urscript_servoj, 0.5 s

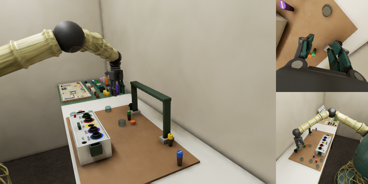R joints 110 13 59 74 -63 -73 -57, 870 34 174, 0 -1 -100, 95 32 -1, 58. Torso joints 654. Base. Camera 435 -1068 538, 45 84 -30, 87 -48 -5
servoj([1.9188, 0.2208, 1.0327, 1.2960, -1.1034, -1.2666, -0.9863])
rq_move(122)
set_torso([0.654])
set_base([0.000, 0.000, 0.0000])

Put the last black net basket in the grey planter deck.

servoj([1.7876, 0.0716, 1.0631, 0.8691, -1.0959, -1.3582, -1.3314])
set_base([0.000, 0.000, -0.0001])
